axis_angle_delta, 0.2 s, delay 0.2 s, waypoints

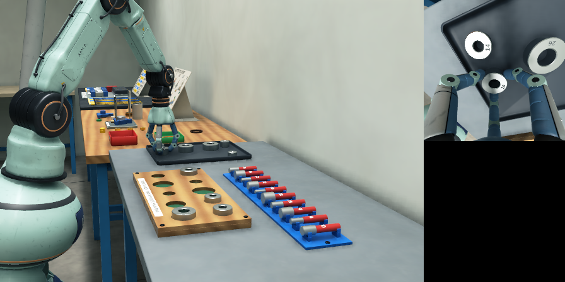R 335 282 10, 0 0 -100, 65 -76 0, 39, tips 0 -27 146, 23 13 146, -25 14 146. Base. Camera 53 -1337 380, 27 94 -20, 96 -27 0

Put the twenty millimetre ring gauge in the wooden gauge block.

position: 0.0 0.0 0.9; gripper: 2.4; thumb: 0.0 2.2 -1.1; index: -2.8 -1.6 -1.6; middle: 3.0 -1.6 -1.7
base: 0.0 0.0 0.0
